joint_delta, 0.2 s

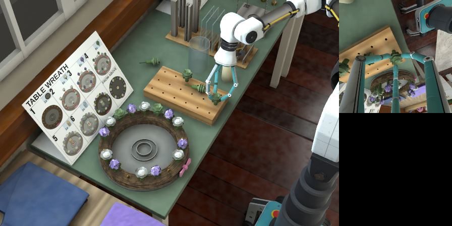R joints 72 59 -86 123 87 -66 -65, 470 -136 868, -4 37 -93, -59 74 32, 36, tips 0 -23 199, 22 13 199, -21 13 199. Torso joints 378. Base. Camera -1 936 2229, 33 -52 -78, -85 -53 -1

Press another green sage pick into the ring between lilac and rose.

R500500500500500500500485t500512497i485491495m515490495 B500500500
